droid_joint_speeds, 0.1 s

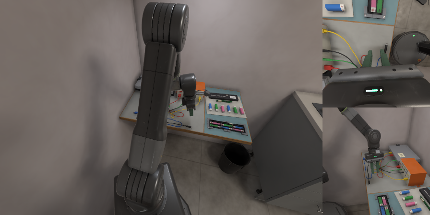R joints 32 42 97 -18 39 91, 407 -342 897, -6 -20 -98, -95 32 0, 23. Torso joints 473. Camera -91 -22 1516, 67 -18 -72, -26 -97 0

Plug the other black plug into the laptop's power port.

[0.03, 0.02, 0.25, -0.07, -0.14, 0.72, 0.79, 0.000]
